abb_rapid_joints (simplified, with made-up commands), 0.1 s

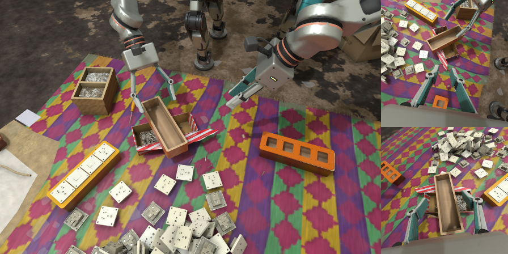R joints 46 27 -37 76 65 -24 138, 567 -195 179, 46 49 -74, 73 -68 0, 100. L joints 78 29 -74 89 69 -54 161, 555 47 275, 4 -50 -86, -100 -9 0, 34. Torso joints 10. Camera 1033 85 772, -55 -20 -81, -33 95 -1
T_ROB_R: MoveAbsJ [45.6,27.4,-36.8,75.7,65.2,-24.3,138.0], v10, fine, tool0;
T_ROB_R: g_MoveTo 100.2;
T_ROB_L: MoveAbsJ [78.2,29.3,-74.1,88.7,69.0,-54.0,160.5], v10, fine, tool0;
T_ROB_L: g_MoveTo 33.6;
Set_torso [10.3];

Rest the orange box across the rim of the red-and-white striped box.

Stop;
